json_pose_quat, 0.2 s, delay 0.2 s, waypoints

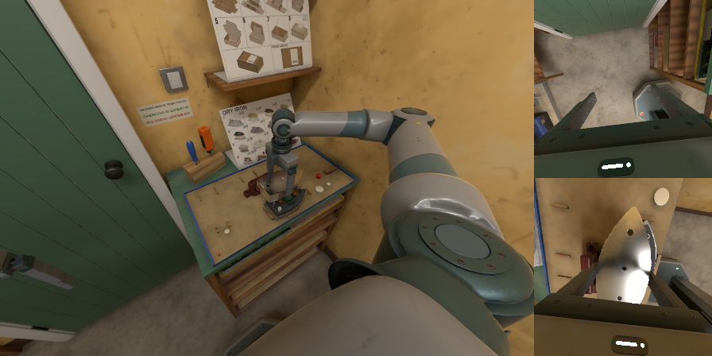R 504 -364 105, 0 0 -100, -100 1 0, 109. L 496 344 142, 0 0 -100, 0 -100 0, 128. Base. Head -34 44. Camera 123 -46 620, 59 -40 -70, -56 -83 0
{"right": {"position": [0.504, -0.364, 0.105], "rotation": [0.000, -0.702, 0.712, -0.002], "gripper": 0.109}, "left": {"position": [0.496, 0.344, 0.142], "rotation": [0.000, 1.000, 0.000, -0.002], "gripper": 0.128}, "base": [0.000, 0.000, 0.000], "head": [-0.597, 0.774]}

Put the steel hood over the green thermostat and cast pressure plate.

{"right": {"position": [0.459, -0.363, 0.065], "rotation": [-0.002, -0.700, 0.714, 0.001], "gripper": 0.103}, "left": {"position": [0.496, 0.344, 0.143], "rotation": [0.000, 1.000, 0.000, -0.001]}, "base": [0.000, 0.000, -0.001]}
